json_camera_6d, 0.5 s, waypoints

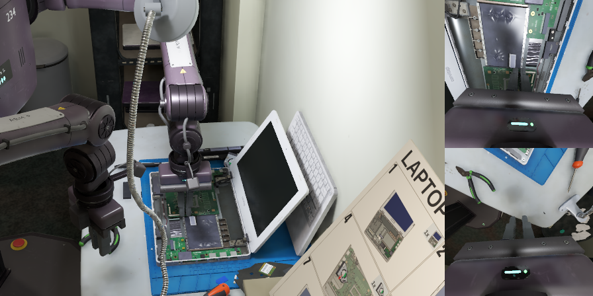R -227 183 1085, -3 80 59, 68 45 -57, 13. L -84 140 1310, -4 81 59, -99 6 -14, 4. Base. Camera 916, 4 -81 -59
{"right": {"position": [-0.227, 0.183, 1.085], "rotation": [0.731, -0.386, 0.563, 0.682, 0.453, -0.574], "gripper": 0.013}, "left": {"position": [-0.084, 0.140, 1.310], "rotation": [0.144, 0.585, -0.798, -0.989, 0.056, -0.137], "gripper": 0.004}, "base": [0.000, 0.000, 0.000]}

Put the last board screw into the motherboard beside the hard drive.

{"right": {"position": [-0.227, 0.183, 1.085], "rotation": [0.730, -0.387, 0.562, 0.682, 0.452, -0.575], "gripper": 0.013}, "left": {"position": [-0.084, 0.138, 1.310], "rotation": [0.145, 0.584, -0.799, -0.989, 0.057, -0.138], "gripper": 0.004}, "base": [0.000, 0.000, 0.000]}
